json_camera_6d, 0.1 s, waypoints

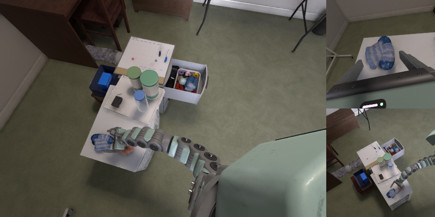R -335 198 885, -77 22 60, 2 -93 36, 110. Base. Camera 1173, 0 -36 -93
{"arm": {"position": [-0.335, 0.198, 0.885], "rotation": [-0.642, -0.288, -0.710, 0.016, -0.932, 0.363], "gripper": 0.110}, "base": [0.000, 0.000, 0.000]}

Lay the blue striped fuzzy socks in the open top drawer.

{"arm": {"position": [-0.363, 0.212, 0.927], "rotation": [-0.644, -0.288, -0.709, 0.020, -0.932, 0.361], "gripper": 0.110}, "base": [0.000, 0.000, 0.000]}
